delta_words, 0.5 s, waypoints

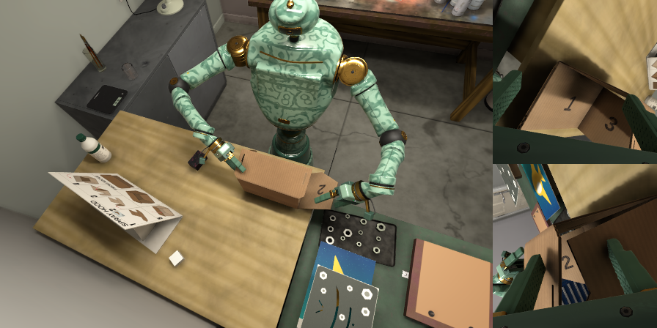R -144 941 467, 62 54 -57, -39 84 36, 68. L 190 964 320, -69 72 -2, -72 -69 -5, 108. Base. Camera 1114, -11 88 46, 99 12 0

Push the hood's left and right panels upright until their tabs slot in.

R left 1 down 3 tipaway 0 close 1 L left 67 up 32 away 33 tipnear 1 tipleft 15 B500500500
